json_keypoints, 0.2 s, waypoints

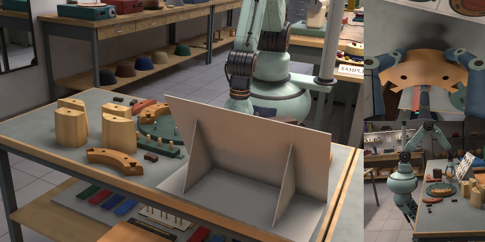R 449 58 67, 0 1 -100, -36 -93 -1, 69, tips 0 -42 147, 37 25 147, -36 21 149. Base. Camera 1464 437 591, -80 -45 -39, -50 87 2
{"arm": {"points": [448.4, 57.1, 186.8, 464.8, 99.5, 67.1, 432.3, 16.2, 66.5], "thumb": [0.0, -41.7, 146.5], "index": [36.6, 25.4, 146.8], "middle": [-36.0, 21.5, 149.3]}, "base": [0.0, 0.0, 0.000]}

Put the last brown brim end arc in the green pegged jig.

{"arm": {"points": [447.3, 30.1, 196.8, 454.7, 67.7, 77.0, 440.0, -5.9, 76.5], "thumb": [0.0, -30.7, 144.3], "index": [23.2, 21.4, 144.6], "middle": [-17.9, 10.1, 144.6]}, "base": [0.0, -0.1, 0.000]}
